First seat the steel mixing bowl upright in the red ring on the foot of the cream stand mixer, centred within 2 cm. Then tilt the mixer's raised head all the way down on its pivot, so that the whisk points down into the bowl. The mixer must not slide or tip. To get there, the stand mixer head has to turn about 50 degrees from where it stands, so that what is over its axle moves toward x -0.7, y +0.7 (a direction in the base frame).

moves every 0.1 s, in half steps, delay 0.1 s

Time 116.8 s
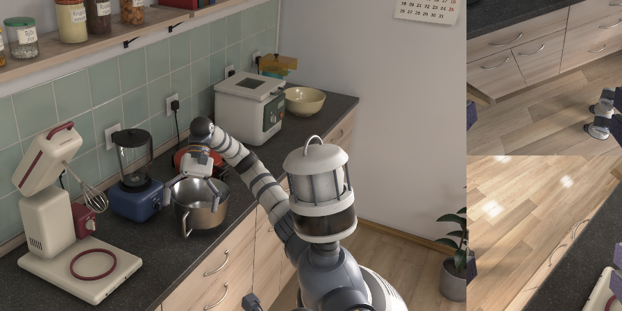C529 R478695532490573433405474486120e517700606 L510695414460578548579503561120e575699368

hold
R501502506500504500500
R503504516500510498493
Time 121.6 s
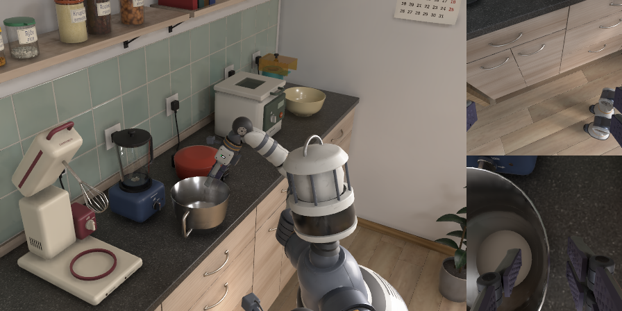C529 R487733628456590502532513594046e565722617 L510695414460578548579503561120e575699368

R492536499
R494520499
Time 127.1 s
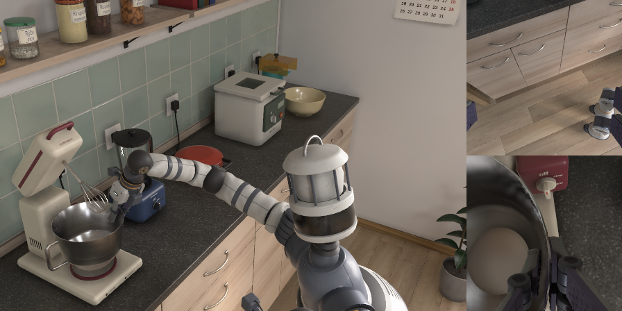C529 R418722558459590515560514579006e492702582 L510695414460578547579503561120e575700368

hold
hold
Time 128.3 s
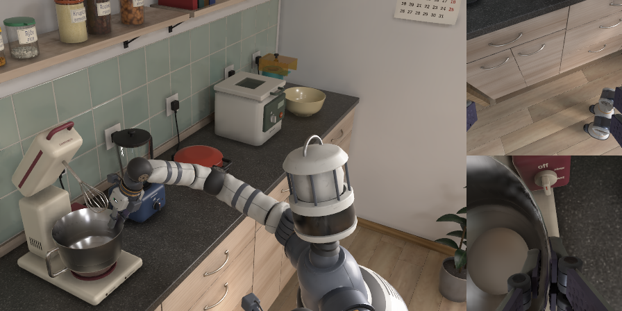C529 R417728559458590515559514579006e492705584 L510695414460578548579503561120e575700368

hold
hold
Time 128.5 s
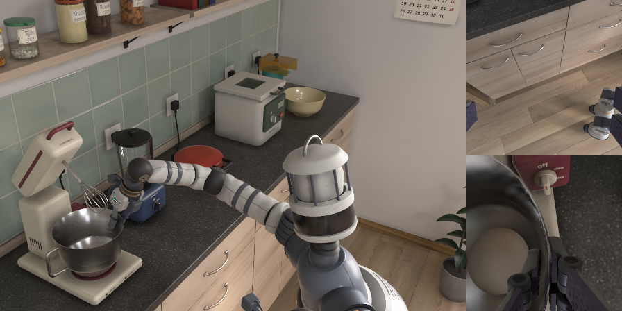C529 R418728559458590516560514579006e492705584 L510695414460578548579503561120e575700368

R500500500500500500540
hold
hold
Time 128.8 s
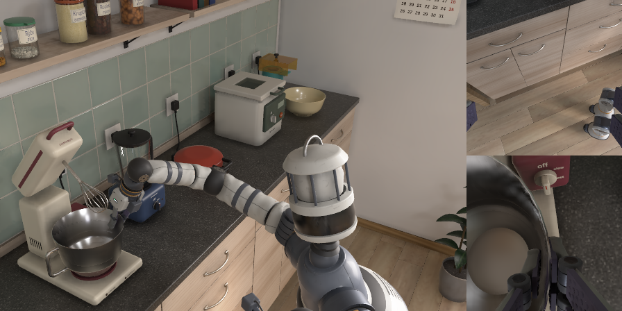C529 R418728559458590516560514579006e492705584 L510695414460578548579503561120e575700368

R500500502
R500500502500500500500
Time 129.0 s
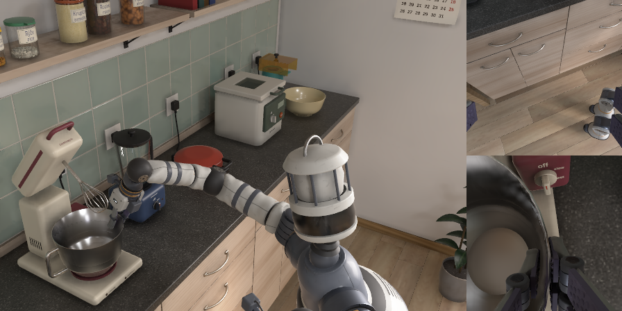C529 R418728559459590516560514579015e492705584 L510695414460578548579503561120e575700368

R500500500
hold
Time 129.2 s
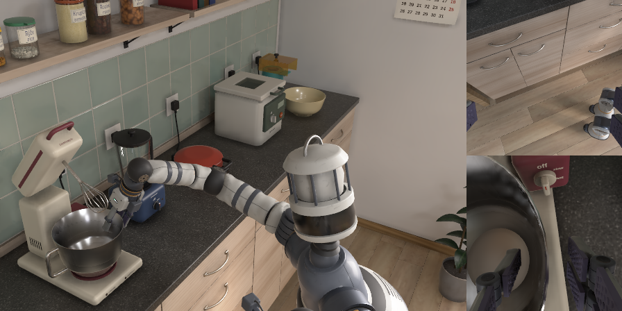C529 R418728559459590516560514579046e492705584 L510695414460578548579503561120e575700368

hold
R502490500503500504500
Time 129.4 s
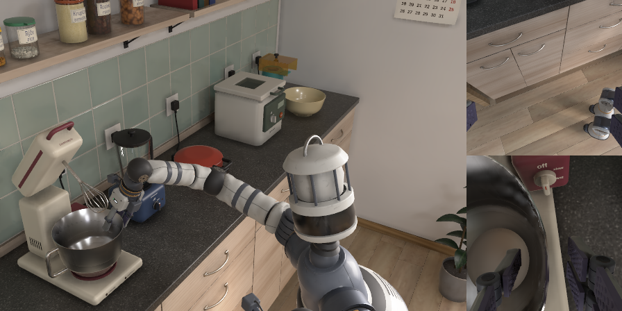C529 R418728559459590516560514579046e492705584 L510695414460578548579503561120e575700368

R506472501505502507500
R511446504511504514500
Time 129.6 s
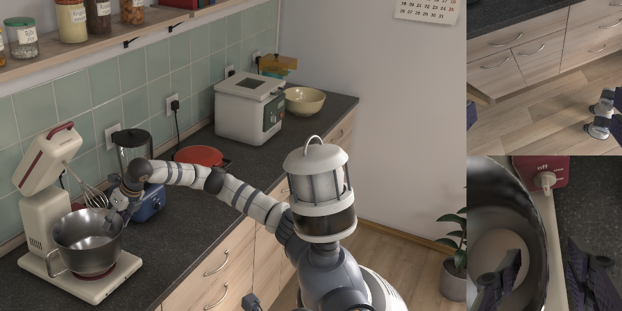C529 R418727559457589517560514579046e492705584 L510695414460578548579503561120e575700368

R517422505514504520500
R518408501511508527500
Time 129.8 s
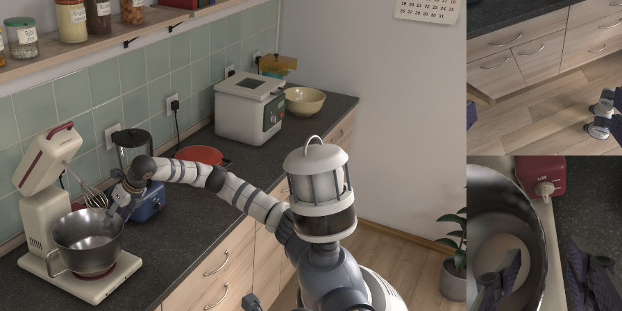C529 R419719559452585522560514579046e493702585 L510695414460578548579503561120e575700368

R517404495501512530500e515462505
R514410487489516530500
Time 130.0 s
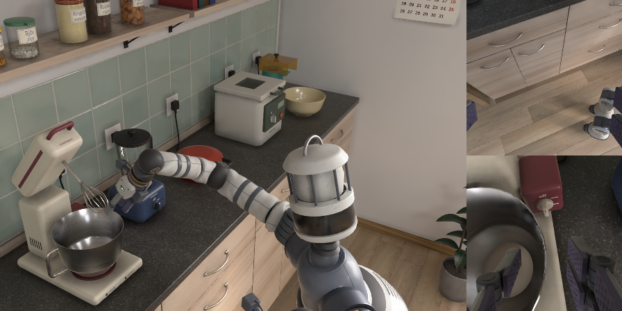C529 R421712559446580525561517578046e494700585 L510695414460578548579503561120e575700368

R511420482481518530500
R510428478477518528500
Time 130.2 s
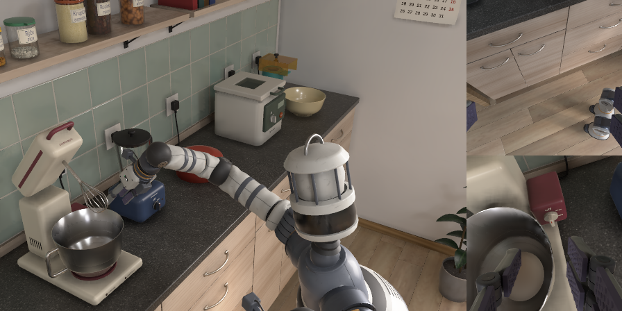C529 R422703558439576524563527573046e496697586 L510695414460578548579503561120e575699368

R508428478475518529500
R508426478475518529500
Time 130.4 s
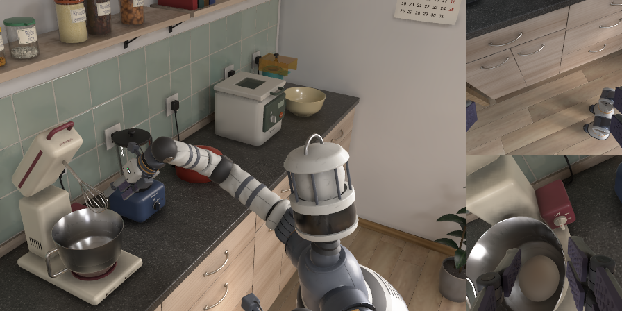C529 R423696556434571522564539567046e496695585 L510695414460578548579503561120e575699368

R504430479475518529500
R500430480475518529500
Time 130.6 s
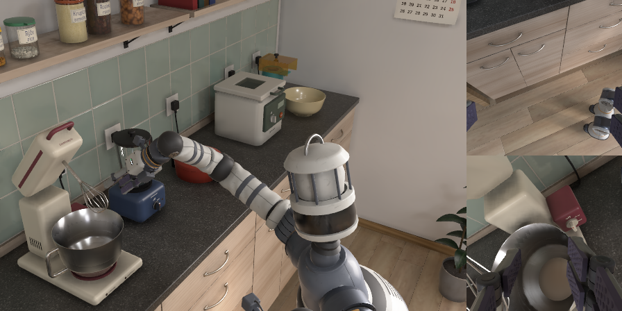C529 R424689554428567521563550559046e497693585 L510695414460578548579503561120e575699368

R497428480475518531500
R493428481475518531497
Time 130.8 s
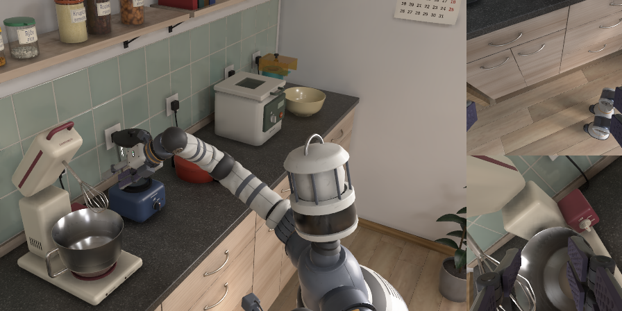C529 R424682552423561520561561550046e497691584 L510695414460578548579503561120e575699368

R489428482475518529500
R485428482475518529500
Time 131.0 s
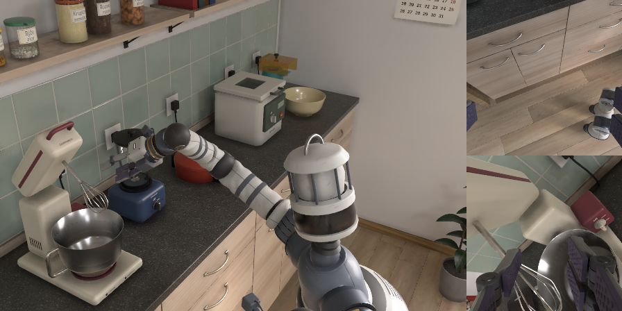C529 R423675550419555520558571540046e497689582 L510695414460578548579503561120e575699368

R481430483475518531500
R475428482475518531500
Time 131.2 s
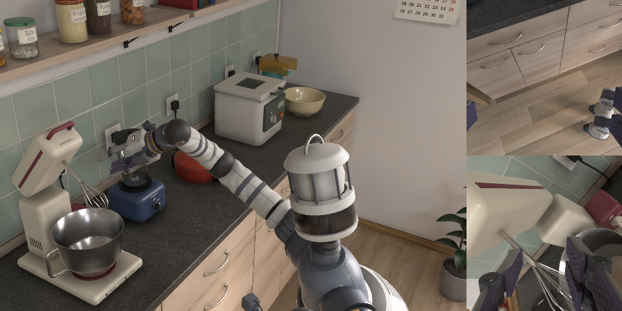C529 R422668548415549520553579530043e496686579 L510695414460578547579503561120e575699368

R470428481475518531497
R468428481477518530495
